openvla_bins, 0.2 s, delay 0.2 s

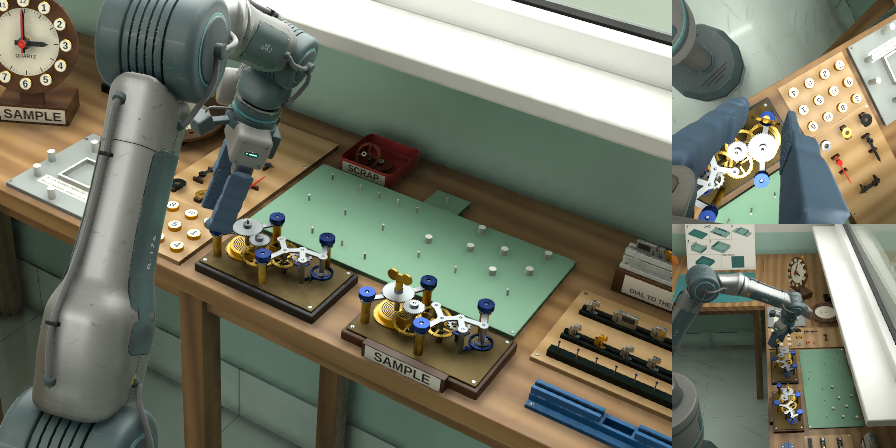R -167 -28 1551, -39 77 50, -17 -59 79, 44. Base. Camera 934, 5 -82 -56

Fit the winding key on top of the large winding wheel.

128 130 129 131 143 106 125 128 128 128
